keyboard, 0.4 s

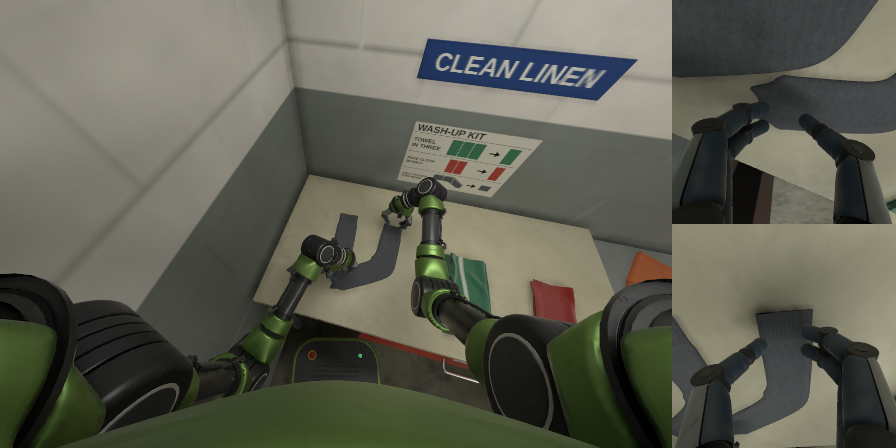R 244 787 501, 0 100 -1, 96 0 -29, 36, tips 0 -27 145, 12 26 146, -12 26 146. L 18 788 286, -1 100 -1, 97 1 24, 32, tips 0 25 146, 12 -24 146, -12 -24 146. Base. Camera 1707, 0 85 53, 100 0 0

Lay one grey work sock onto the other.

R> f31 w2 L> a2 f31 w1
